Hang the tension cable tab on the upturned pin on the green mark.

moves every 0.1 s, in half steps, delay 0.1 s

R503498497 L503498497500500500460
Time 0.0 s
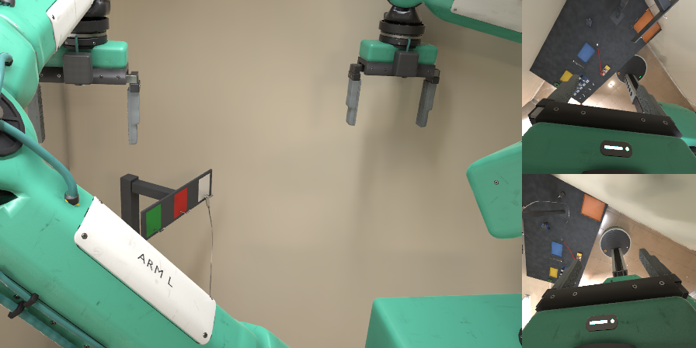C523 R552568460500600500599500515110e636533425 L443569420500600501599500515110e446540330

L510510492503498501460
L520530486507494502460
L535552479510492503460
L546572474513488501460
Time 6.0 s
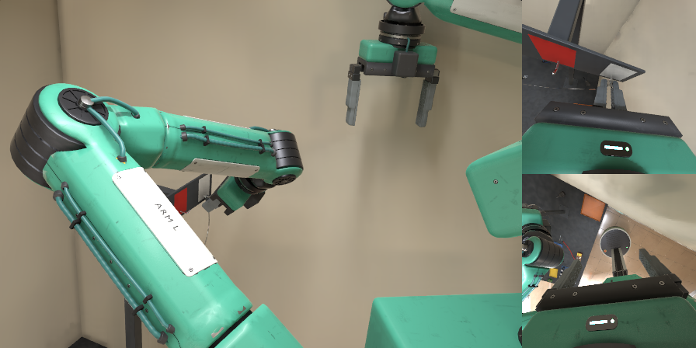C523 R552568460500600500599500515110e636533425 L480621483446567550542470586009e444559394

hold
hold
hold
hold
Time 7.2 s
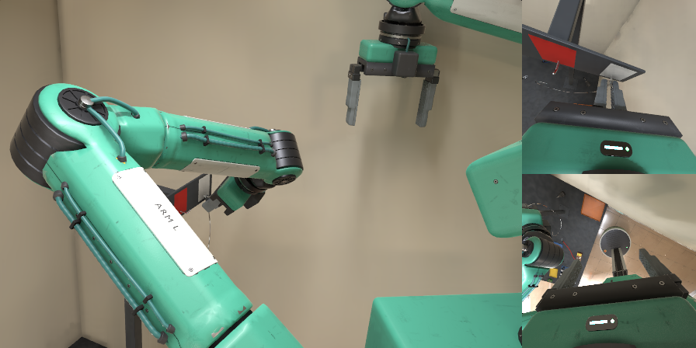C523 R552568460500600500599500515110e636533425 L480621483446567550542470586008e444559394

hold
hold
hold
hold
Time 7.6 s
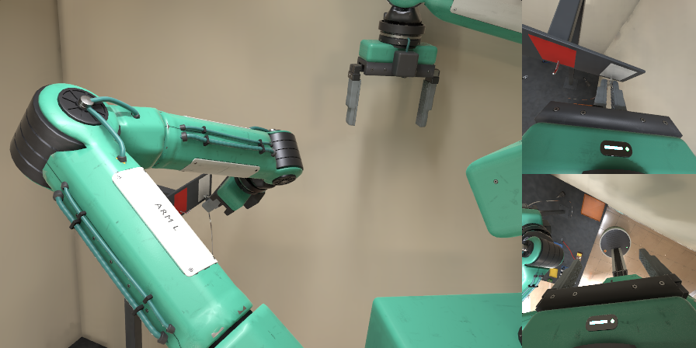C523 R552568460500600500599500515110e636533425 L480621483446567550542470586008e444559394

hold
hold
hold
hold
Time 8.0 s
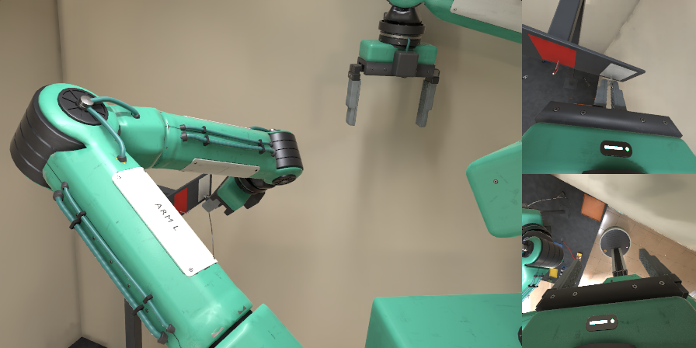C523 R552568460500600500599500515110e636533425 L480621483446567550542470586008e444559394

hold
hold
hold
hold
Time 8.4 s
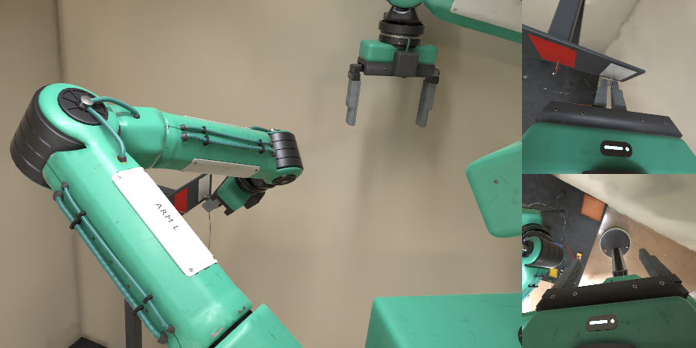C523 R552568460500600500599500515110e636533425 L480621483446567550542470586008e444559394

hold
hold
hold
hold
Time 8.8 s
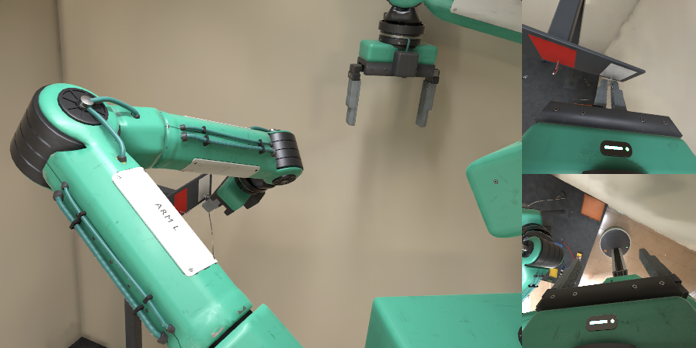C523 R552568460500600500599500515110e636533425 L480621483446567550542470586008e444559394

hold
hold
hold
hold
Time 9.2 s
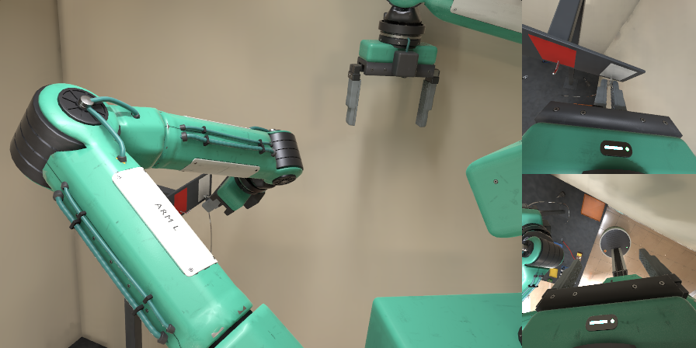C523 R552568460500600500599500515110e636533425 L480621483446567550542470586008e444559394

hold
hold
hold
hold
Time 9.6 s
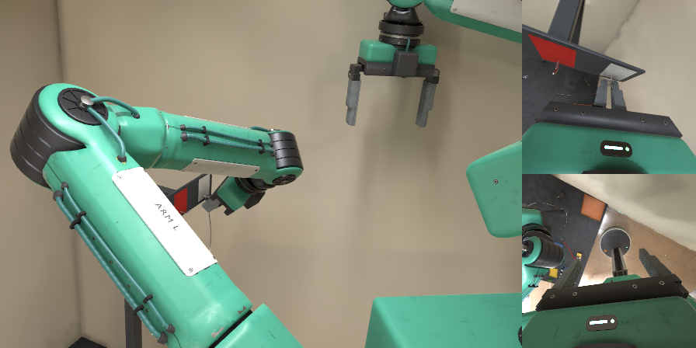C523 R552568460500600500599500515110e636533425 L480621483446567550542470586008e444559394

hold
hold
hold
hold
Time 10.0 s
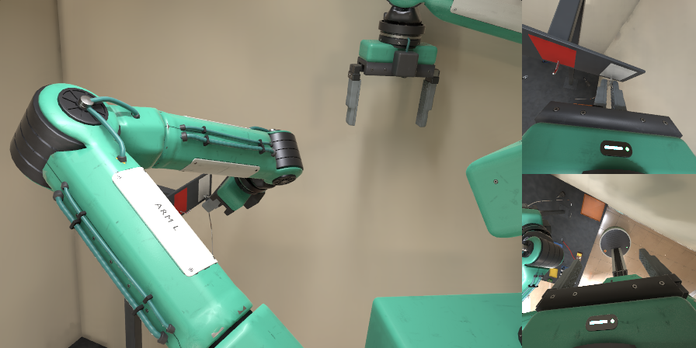C523 R552568460500600500599500515110e636533425 L480621483446567550542470586008e444559394

hold
hold
hold
hold
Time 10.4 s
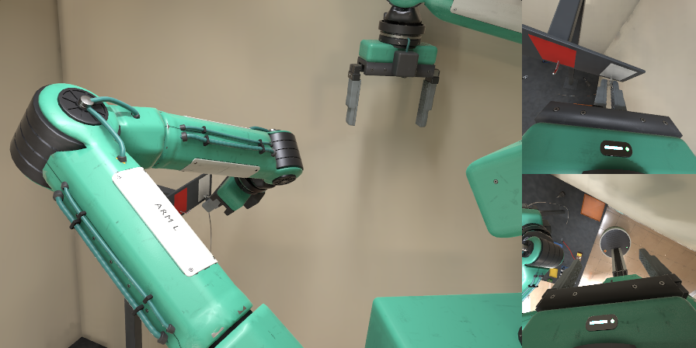C523 R552568460500600500599500515110e636533425 L480621483446567550542470586008e444559394

L505496496497500493500
L509496495492500484500
L511494494490500478500
L511494494489500476500
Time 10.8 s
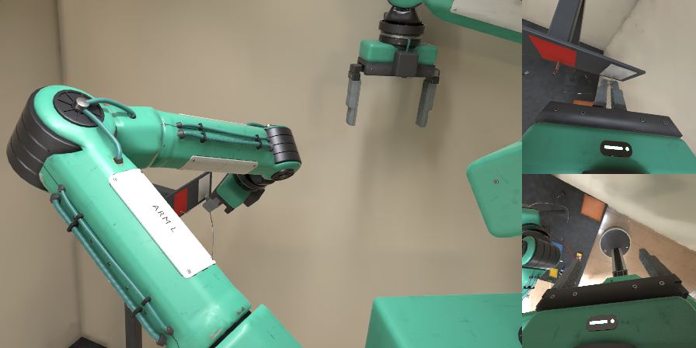C523 R552568460500600500599500515110e636533425 L481620483451573547539470587008e442560392

L511496494488500473500
L511496494487500471500
L512492493487500471500
L512490493487500471500
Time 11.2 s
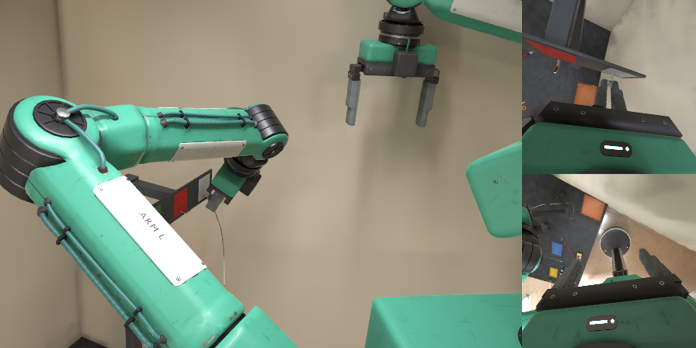C523 R552568460500600500599500515110e636533425 L482620482468586539533471590008e439563390

L512488493485500471500
L514486493489500476500
L514486493492500484500
L514486491497500491500
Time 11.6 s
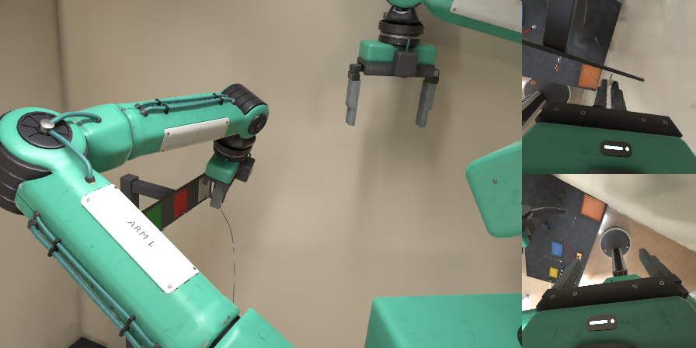C523 R551568460500600500599500515110e636533425 L484618481486594531528474592008e437565389

L514486491499500496500
L513484484e501502502
L506484470e491504488
L493488453e481506471
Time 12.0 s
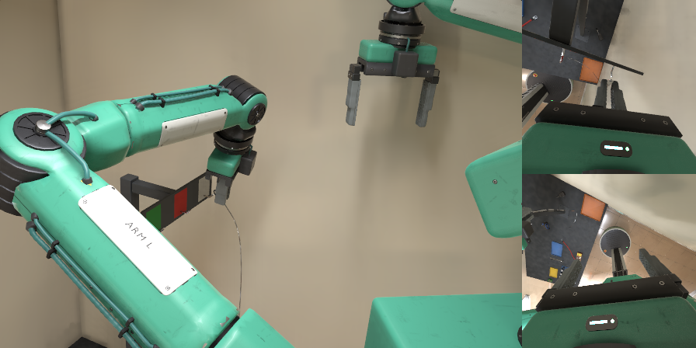C523 R552568460500600500599500515110e636534425 L487615479489595529527474593008e436565387

L483490438e471512457
L476494430
L471496428
L471498428
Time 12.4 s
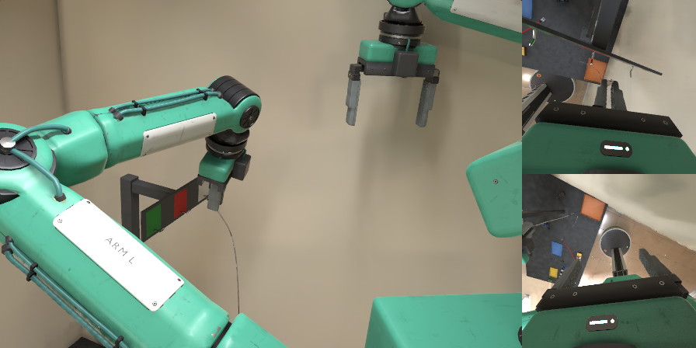C523 R551568460500600500599500516110e636533425 L482614465489595530527474593008e428569375

L472500430
L470502432
L471502440e471542451
L475502450
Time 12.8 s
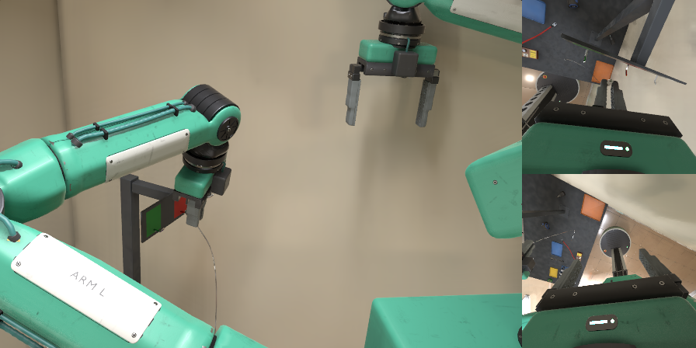C523 R552568460500600500599500515110e636533425 L474614451489595530527474593008e421577362

L479506465
L484508480
L492508490
L497504497
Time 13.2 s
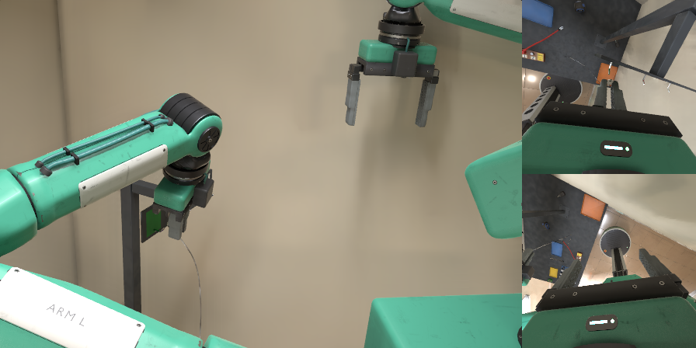C523 R551568460500600500599500515110e636533425 L469616444489595530527474593008e419582357

hold
hold
L503498497
hold
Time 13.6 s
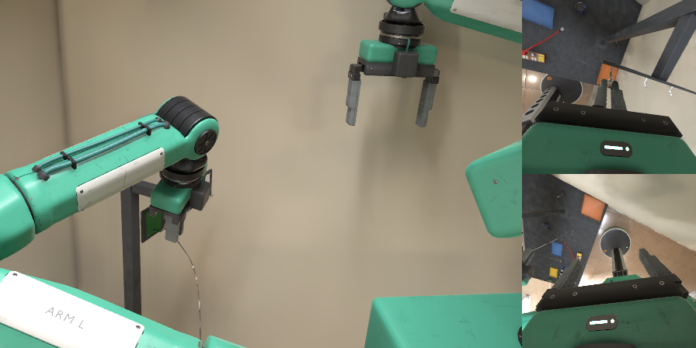C523 R552568460500600500599500515110e636533425 L469617444489595529527475593008e418582356

hold
hold
hold
hold
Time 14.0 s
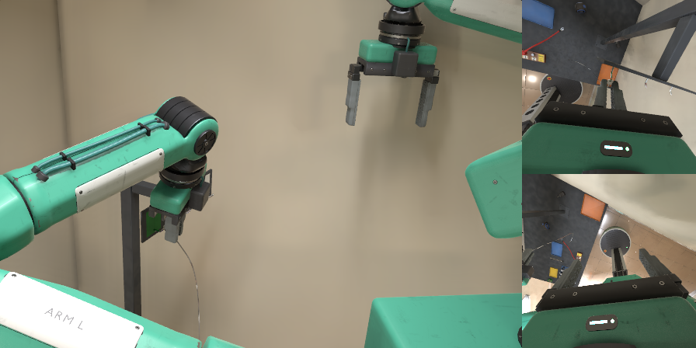C523 R552568460500600500599500516110e636533425 L468617444489595529527474593008e418582356

hold
hold
L502498499
L500498500
